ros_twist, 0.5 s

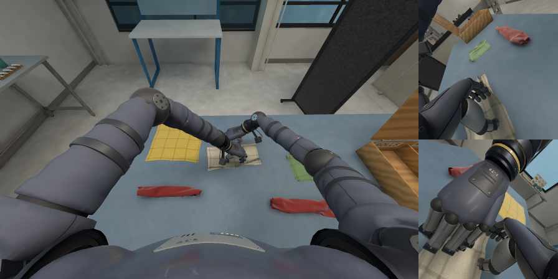R 566 -129 41, 0 0 -100, -4 100 0, 52, tips 15 13 124, 21 80 126, 4 81 125, -13 81 122, -28 83 109. L 464 -135 44, 0 0 -100, -5 100 0, 52, tips 14 -13 125, 21 -80 125, 4 -80 125, -13 -81 122, -27 -83 109. Base. Head 0 54. Camera 123 0 715, 58 0 -81, 0 -100 0

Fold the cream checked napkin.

right_twist: {linear: {x: 0.001, y: 0.000, z: -0.012}, angular: {x: 0.00, y: 0.00, z: 0.00}}
right_gripper: {position: 0.052}
right_thumb: {thumb_x: 0.000, thumb_y: 0.000, thumb_z: 0.000}
right_index: {index_x: 0.000, index_y: 0.000, index_z: 0.000}
right_middle: {middle_x: 0.000, middle_y: 0.000, middle_z: 0.000}
right_ring: {ring_x: 0.000, ring_y: 0.000, ring_z: 0.000}
right_little: {little_x: 0.000, little_y: 0.000, little_z: 0.000}
left_twist: {linear: {x: 0.000, y: -0.001, z: -0.013}, angular: {x: 0.00, y: 0.00, z: 0.00}}
left_gripper: {position: 0.053}
left_thumb: {thumb_x: 0.000, thumb_y: 0.000, thumb_z: 0.000}
left_index: {index_x: 0.000, index_y: 0.000, index_z: 0.000}
left_middle: {middle_x: 0.000, middle_y: 0.000, middle_z: 0.000}
left_ring: {ring_x: 0.000, ring_y: 0.000, ring_z: 0.000}
left_little: {little_x: 0.000, little_y: 0.000, little_z: 0.000}
cmd_vel: {linear: {x: 0.000, y: 0.000}, angular: {z: 0.000}}
head: {pan: 0.00, tilt: 0.00}
